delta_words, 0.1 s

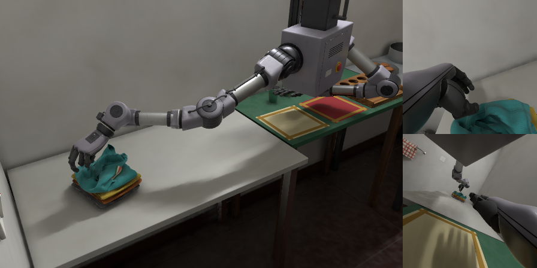R 412 841 1621, -47 80 -38, -76 -58 -29, 29, tips 55 104 74, 30 143 97, 5 154 102, -20 144 98, -44 122 85. L -427 759 1046, -29 95 -11, 63 28 72, 30, tips 15 -24 124, 22 -69 126, 5 -69 125, -11 -40 66, -27 -38 60. Base. Camera 1703, -1 52 85, 100 2 0

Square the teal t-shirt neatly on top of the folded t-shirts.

R right 0 close 1i500500500m500500500r500499500l500500500 L down 2 away 1 tipaway 0t500500500i500500500m500500500r500500500l500500500 B500500500
